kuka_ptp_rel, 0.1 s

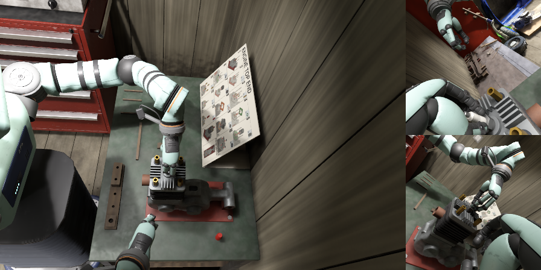R joints 70 80 -28 112 138 -78 5, 475 -184 1082, 8 20 -98, 36 91 21, 14, tips 14 20 91, 14 58 92, 6 36 62. L joints 93 39 -40 88 128 -103 19, 518 2 1070, -1 1 -100, -14 99 1, 7, tips 13 -29 104, 20 -49 106, 5 -49 105. Torso joints 179. Base. Camera 512 -331 1797, 12 51 -85, 99 -2 13

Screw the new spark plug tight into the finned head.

R: PTP_REL {A1 0.05, A2 -0.01, A3 -0.02, A4 -0.02, A5 0.00, A6 -0.03, A7 0.03}
R: GRIP(14.0)
L: PTP_REL {A1 2.54, A2 2.29, A3 -4.11, A4 4.41, A5 -6.10, A6 1.45, A7 15.37}
L: GRIP(15.6)
L: SET_thumb({thumb_x 0.0, thumb_y 1.1, thumb_z 0.7})
L: SET_index({index_x 0.1, index_y -2.2, index_z 0.0})
L: SET_middle({middle_x 0.0, middle_y -2.7, middle_z 0.4})
